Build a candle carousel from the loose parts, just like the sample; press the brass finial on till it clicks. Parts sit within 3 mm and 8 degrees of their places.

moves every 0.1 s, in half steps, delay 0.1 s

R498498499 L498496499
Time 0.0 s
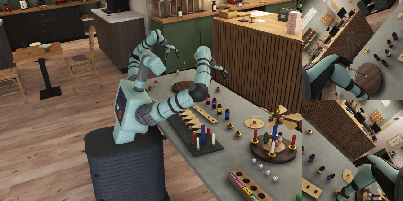C527 R586661615500600500596500528081t513490603i518589604m503590605e546641539 L527658723500600500404500473080t513510603i518411604m503410605e457660751

B500504505
B499515518
B497529534
R492492514 L492502514 B495542548
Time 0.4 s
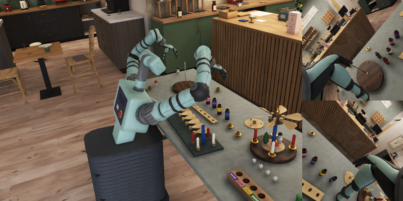C527 R584662627500600501594500533081t513490603i518589604m503590605e548640551 L520657732499600501405500467080t513510603i518411604m503410605e447660758

B493551559
B492555565
B493555566
B493552562
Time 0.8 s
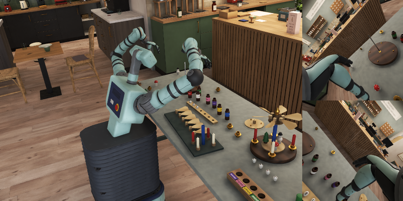C527 R567661678500600499586500550081t513490603i518589604m503590605e548640594 L484658769500600500413500450080t513510603i518411604m503410605e409660778

B494544552
B496533539
B498520524
hold
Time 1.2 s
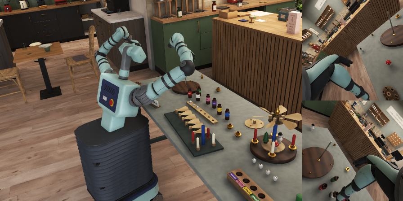C527 R551661708501600499579500561081t513490603i518589604m503590605e543641621 L457658788500600499421500439080t513510603i518411604m503410605e384660787

hold
hold
hold
hold
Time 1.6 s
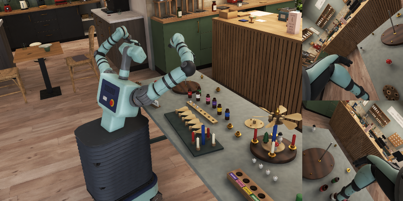C527 R553661706500600500579500561081t513490603i518589604m503590605e543640621 L459658786500600500420500440080t513510603i518411604m503410605e383660787

hold
hold
hold
hold
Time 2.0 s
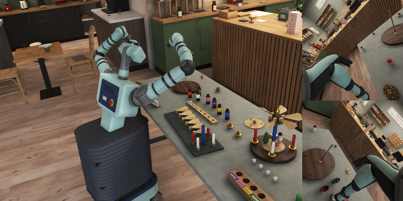C527 R552661707500600500579500561081t513490603i518589604m503590605e543640621 L458658787500600500420500439080t513510603i518411604m503410605e383660787

hold
hold
L499500502500502500500
L501508506499508502500
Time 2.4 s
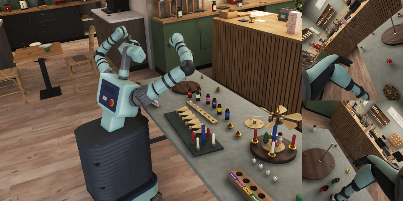C527 R552661706500600500579500561081t513490603i518589604m503590605e543640621 L459658787500600500420500440080t513510603i518411604m503410605e383660787

L504516509495514504500e501514506
L505522515493518503500e501518506
L503526521494520501500e495520504
L502530527496524502500
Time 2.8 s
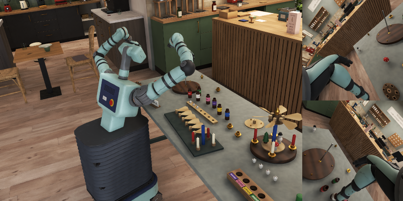C527 R552661706500600500579500561081t513490603i518589604m503590605e543641621 L460664790497600496413496451080t513510603i518411604m503410605e381663787

L503530530497526501500
L501532532501524498500
L500530533502522497500e487518499
L499526532503520495500e486512496
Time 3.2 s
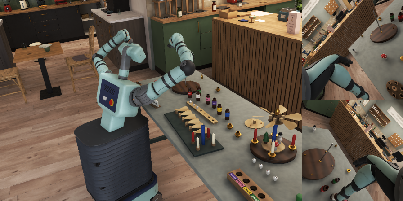C527 R552661707500600500579500561081t513490603i518589604m503590605e543640621 L460671799498600496405497470080t513510603i518411604m503410605e378666787

L496522528505516496500e488510497
L495516523507514497500e490504496
L496510514506510499500e490502496
L497504505503504499500e497498498
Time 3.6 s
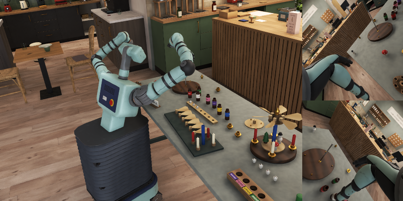C527 R552661706500600500579500561081t513490603i518589604m503590605e543641621 L460675804500600499402500479080t513510603i518411604m503410605e376668786

L497500501e498498499
hold
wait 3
L496496495
L493494493
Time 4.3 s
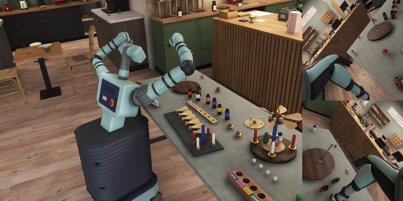C527 R552661706500600500579500561081t513490603i518589604m503590605e543640621 L460675804500600500402500479080t513510603i518411604m503410605e376668786

hold
hold
hold
hold
R498498499502502504500
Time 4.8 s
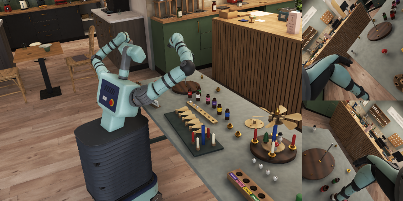C527 R552661707500600500579500561081t513490603i518589604m503590605e543640621 L460675804500600500402500479080t513510603i518411604m503410605e376668786

R495502504506504509500
R494506510511506516500e505508503
R490508515516510524500e505508503
R485508521520514532500e508514505
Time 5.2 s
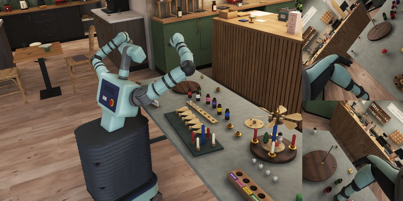C527 R550662709488599507582506557081t513490603i518589604m503590605e544642622 L460675804500600500402500479080t513510603i518411604m503410605e376668786

R481508526526518542500e510516506
R482506533528524553500e511518505
R479500537532530562500e513522506
R479494541533536572500e514526504 L496498495
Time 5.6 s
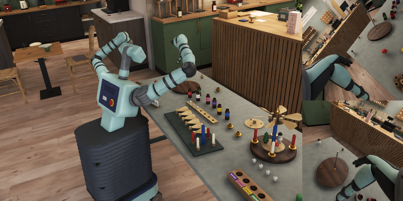C527 R546664717460587528585524547081t513490603i518589604m503590605e546645622 L460675804500600500402500479080t513510603i518411604m503410605e376668786

R485484543533542582500e514528504
R494472543535548595500e515530502
R508462543532554607500e514532500
R525452539530558618500e514534497
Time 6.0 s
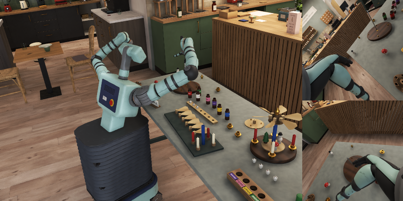C527 R542658728432537563566568531081t513490603i518589604m503590605e549651622 L460675804500600500402500479080t513510603i518411604m503410605e376669786

R547448534527560630500e515540498
R573446527525560641500e515538502
R596448520527560649500e513538501
R616458514529558657500e515542507
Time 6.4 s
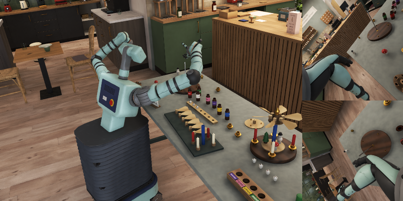C527 R556645737469466589489594532081t513490603i518589604m503590605e552659622 L460675804500600500402500479080t513510603i518411604m503410605e376669786

R633468510535554663500e514542516
R638484509542550663500
R627502511545548654500
R605524516543546635500
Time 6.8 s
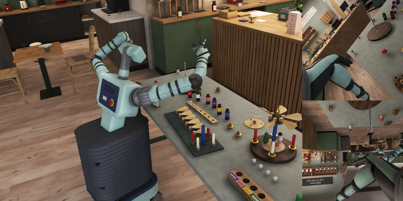C527 R592640740566468568430508571081t513490603i518589604m503590605e554666627 L460675804500600500402500479080t513510603i518411604m503410605e376668786

R582542520539546619500
R562558518535546609500
R547570511532546603500
R539576501529548596500e496528563
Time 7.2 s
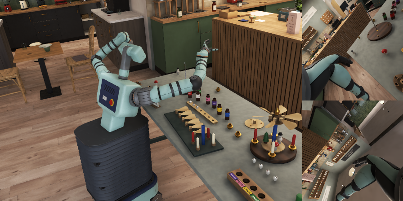C527 R607653743589518542472449581081t513490603i518589604m503590605e554674638 L460675804500600500402500479080t513510603i518411604m503410605e376668786

R534578488524552590500e492516559
R527570476519552583500
R521562466517552579500
R515556457514552572500
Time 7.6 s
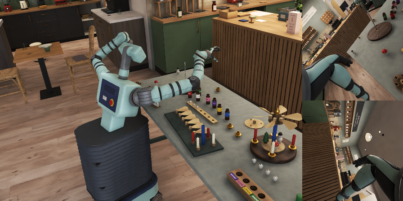C527 R615672740570570518542440568081t513490603i518589604m503590605e553676648 L460675804500600500402500479080t513510603i518411604m503410605e376668786

R507548455509550565500
R499538457506546558500
R491532459505540553500
R486526463502532546500
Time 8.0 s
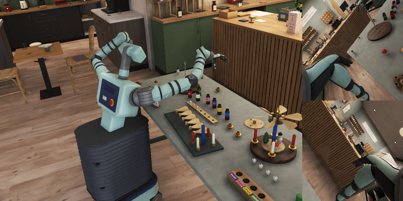C527 R614685729528596504588473538081t513490603i518589604m503590605e550675655 L460675804500600500402500479080t513510603i518411604m503410605e376668786

R482522468500526538500
R483518475498520529500
R485512479500514523500
R488506485499510516500
